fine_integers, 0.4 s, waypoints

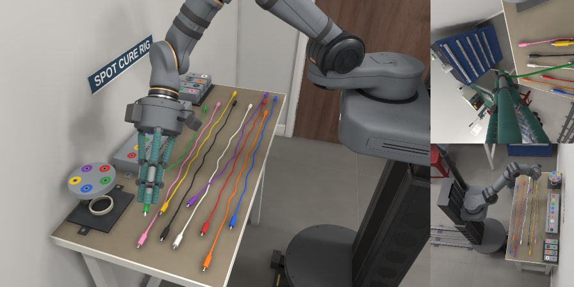R 516 457 153, -8 69 -72, 44 -62 -65, 15. Base. Camera 234 837 632, 26 -75 -61, -95 -32 -1
51562,45745,15323,-23095,-5772,-1185,1521,0,0,0

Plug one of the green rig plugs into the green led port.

57142,44073,19669,-24708,-11125,-2474,610,-2,8,-1
